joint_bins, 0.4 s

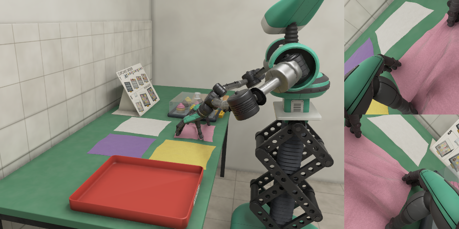R joints 45 43 -68 115 19 -70 64, 460 -88 14, 1 1 -100, 99 11 2, 96, tips 15 -12 123, 21 106 124, 4 106 125, -13 107 121, -28 104 102. L joints 62 49 -87 114 23 -63 74, 471 103 14, 4 -2 -100, -99 13 -4, 96, tips 15 12 123, 21 -106 124, 4 -106 125, -13 -106 121, -28 -104 102. Torso joints 277. Base. Camera 205 1543 585, 23 -92 -30, -97 -25 2

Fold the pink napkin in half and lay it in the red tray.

133 128 133 132 138 121 123 255 128 128 128 128 128 128 128 131 128 128 128 128 128 128 128 136 129 133 131 148 122 118 255 128 131 127 128 128 128 128 128 128 128 128 128 128 128 128 128 128 128 128
